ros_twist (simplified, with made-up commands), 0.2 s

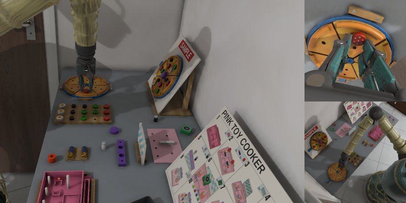R 650 49 50, 10 28 -96, -93 36 1, 25. Camera 280 -1102 683, 47 73 -50, 87 -48 11

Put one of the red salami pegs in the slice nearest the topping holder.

twist: {linear: {x: -0.001, y: 0.002, z: -0.024}, angular: {x: 0.00, y: 0.00, z: 0.00}}
gripper: {position: 0.019}
